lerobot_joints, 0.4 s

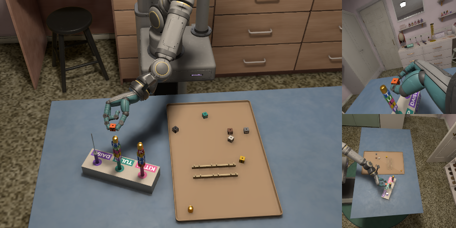R joints -34 31 -47 107 94 -27 20, 597 -182 1025, 87 -20 -45, -22 -98 0, 4, tips 13 27 104, 13 51 105, 6 37 55. Torso joints 514. Base. Camera 1371 -81 1852, -70 5 -71, 8 100 0
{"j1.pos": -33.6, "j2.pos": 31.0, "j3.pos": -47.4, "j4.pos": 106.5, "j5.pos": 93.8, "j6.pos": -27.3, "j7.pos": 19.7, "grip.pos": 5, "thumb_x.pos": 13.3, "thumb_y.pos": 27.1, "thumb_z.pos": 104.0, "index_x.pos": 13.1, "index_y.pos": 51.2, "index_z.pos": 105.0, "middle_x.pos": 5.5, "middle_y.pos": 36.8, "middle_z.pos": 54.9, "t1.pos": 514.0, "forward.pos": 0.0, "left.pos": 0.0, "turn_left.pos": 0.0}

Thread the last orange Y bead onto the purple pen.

{"j1.pos": -23.8, "j2.pos": 36.4, "j3.pos": -44.1, "j4.pos": 96.8, "j5.pos": 106.9, "j6.pos": -30.3, "j7.pos": 9.3, "grip.pos": 0, "thumb_x.pos": 13.9, "thumb_y.pos": 33.0, "thumb_z.pos": 102.3, "index_x.pos": 14.0, "index_y.pos": 45.5, "index_z.pos": 103.3, "middle_x.pos": 5.4, "middle_y.pos": 36.8, "middle_z.pos": 54.8, "t1.pos": 514.0, "forward.pos": 0.0, "left.pos": 0.0, "turn_left.pos": 0.0}
